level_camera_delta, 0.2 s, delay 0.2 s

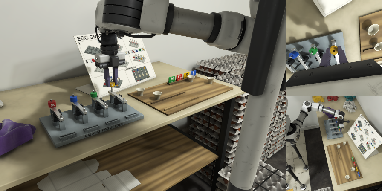R -126 317 876, 1 100 -1, 81 0 58, 23. Base. Camera 423, 0 39 92, 100 -1 0

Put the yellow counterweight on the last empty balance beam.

R500510500500500500494
